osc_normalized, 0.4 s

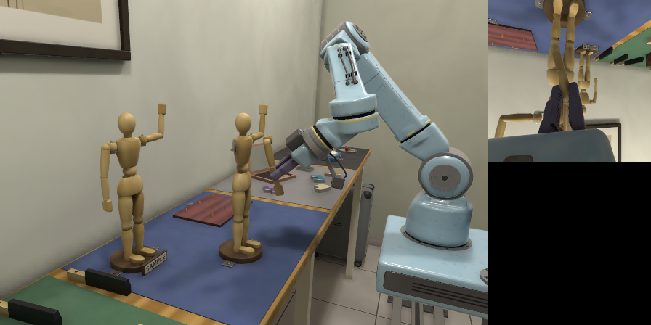R 394 325 1025, 73 13 -68, -36 91 -21, 12. Base. Camera 159 1008 1223, 40 -88 -24, -91 -42 2

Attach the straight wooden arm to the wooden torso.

[0.184, 0.279, 0.112, 0.272, -0.231, -0.246, 1.00, 0.000, 0.000, 0.000]
